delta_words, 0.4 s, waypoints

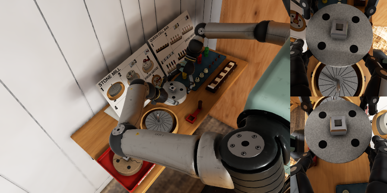R 72 879 837, -43 80 -42, -74 -5 67, 107, tips 0 -61 144, 23 78 145, 0 64 145, -23 78 145. L 2 879 759, 36 80 48, 76 4 -65, 109, tips 0 62 144, 23 -81 144, 0 -64 145, -23 -78 145. Base. Camera 1038, -10 74 66, 99 13 0

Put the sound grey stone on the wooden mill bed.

R left 100 up 14 near 122 tipnear 1 tipleft 1 close 14t500532499i500500500m500452498r500500500 L left 81 up 15 near 102 tipaway 1 tipright 1 close 15t500480501i500500500m500530502r500500500 B500500500
